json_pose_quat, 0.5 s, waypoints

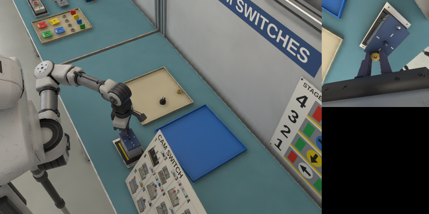R 519 89 98, 0 0 -100, -53 -85 0, 19. Base. Camera 401 -658 1153, 22 60 -77, 94 -34 0
{"arm": {"position": [0.519, 0.089, 0.098], "rotation": [0.001, -0.961, 0.278, 0.000], "gripper": 0.019}, "base": [0.000, 0.000, 0.000]}

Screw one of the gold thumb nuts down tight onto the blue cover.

{"arm": {"position": [0.519, 0.089, 0.097], "rotation": [0.001, -0.960, 0.281, 0.000], "gripper": 0.034}}
